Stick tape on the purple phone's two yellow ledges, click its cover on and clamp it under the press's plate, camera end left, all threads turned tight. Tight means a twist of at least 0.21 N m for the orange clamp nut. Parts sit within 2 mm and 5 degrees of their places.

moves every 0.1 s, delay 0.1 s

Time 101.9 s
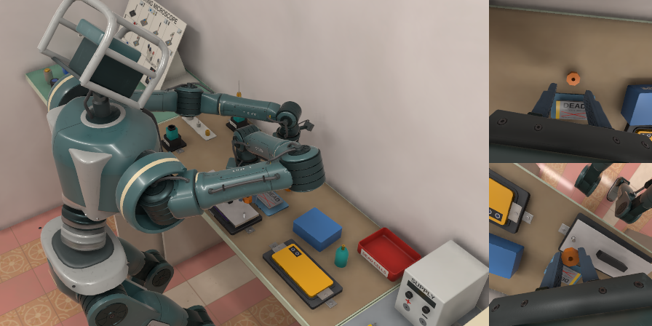C540 R502776543500600500401500512027e532693480 L535785580501600500548499412047e462729596

R496497500500491500500 L503501500500499500500
R498498500500495500500 L501501501500500500500
hold
hold
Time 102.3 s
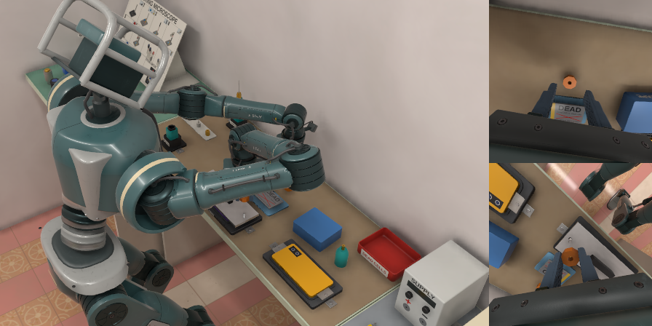C540 R501775543500600500400500500027e532693480 L537785580500600500550500414047e463729594

hold
R500508499 L499510500
R500517498e501505504 L498520500500499500500
R500521498 L498523500
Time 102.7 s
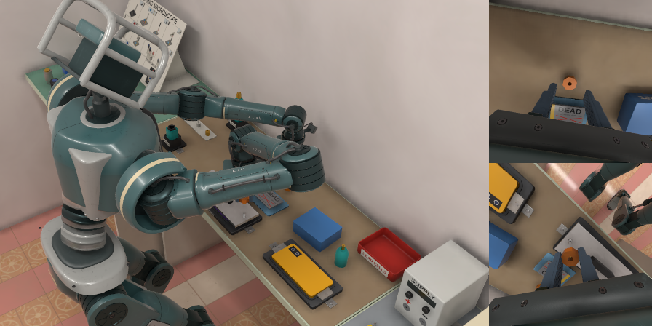C540 R501779542500600500400500500027e532694481 L536789580500600500551500414047e463731594

R500519499 L499521500500499500500
R500516498 L500519500
R500512499 L500517500500500500494
R500510500 L500510500
